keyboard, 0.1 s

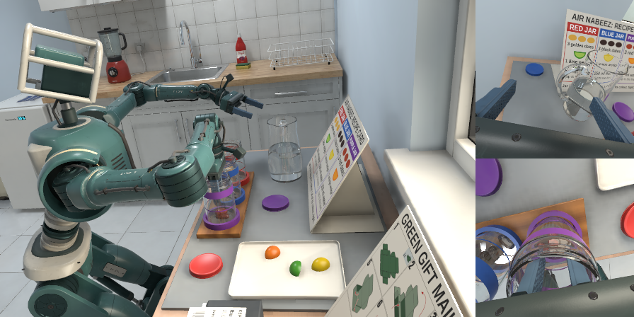R -121 524 981, 0 100 0, -14 0 -99, 30. L 12 420 1423, 86 36 -37, -39 0 -92, 110. Base. Camera 637, -5 39 92, 99 12 0

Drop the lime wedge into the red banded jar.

R> r11 q3
